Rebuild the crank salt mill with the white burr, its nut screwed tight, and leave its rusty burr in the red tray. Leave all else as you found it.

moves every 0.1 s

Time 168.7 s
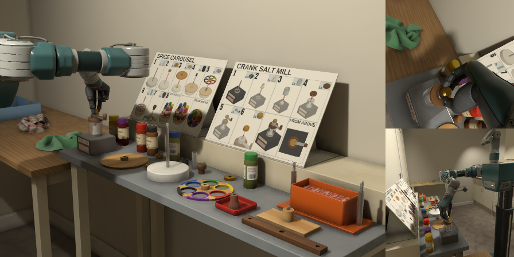C514 R405596732500600501523499597016t512527624i524558625m507559625r490543556l478542550e453542644

R500500500499528499500e488500519
R501500500499526500500t509526491m499488494
R501499500500517500500
Rt512526491i497490496
hold
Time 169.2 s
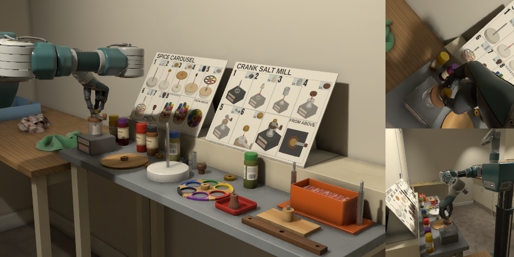C514 R405596732500600501554499584016t510527624i524557624m507559625r490543556l478542550e449543650

hold
R499500500500500500500t514526491i497489496
hold
hold
hold
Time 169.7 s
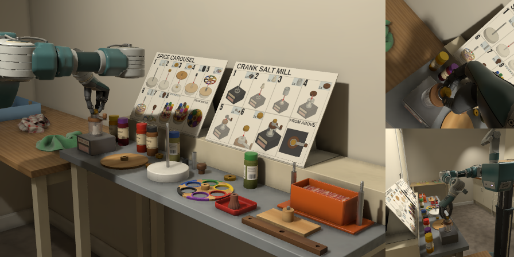C514 R405596732500600501554499584016t513527624i524559625m507558625r490543556l478542550e449543650

hold
R498499501499501500500t509519495i498491497m499493497
Rt503506499i499497499m500498499
Rt500499500i500501500m500501500
R498500500499500499500t500499500i500502500m500502500
Rt501499500i500502500m500502500
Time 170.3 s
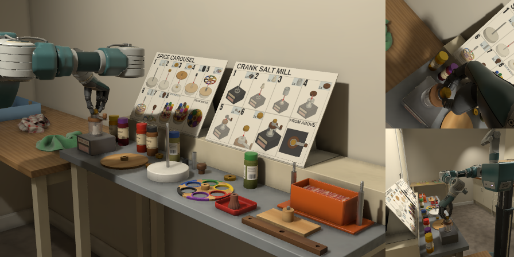C514 R405596732501600501555499583020t512524624i524560625m507559625r490543556l478542550e449543650

R497498500499500500500t501501500i500501500m500501500
R498491500t502497500i500504500m500503500
R498482499501500500500t503492499i500511500m500512500r500498504l500498503
R497474492506500499500t503486499i500516500m500519500l500499503
R495471485511500498500t502491500i500514500r500498507l501498506
